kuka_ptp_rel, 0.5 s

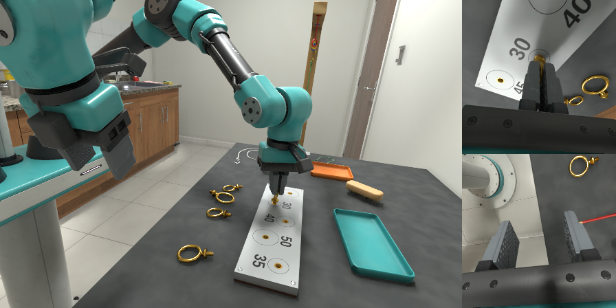R joints -5 22 114 4 45 -87, 520 -225 197, 0 39 -92, 100 0 -1, 57. L joints -17 59 77 -25 53 144, 739 70 64, 0 0 -100, -94 -35 0, 5. Camera 773 -498 331, -24 91 -33, 96 28 6

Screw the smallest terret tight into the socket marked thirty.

L: PTP_REL {A1 0.09, A2 0.07, A3 -0.30, A4 0.56, A5 0.17, A6 -57.56}
L: GRIP(0.0)
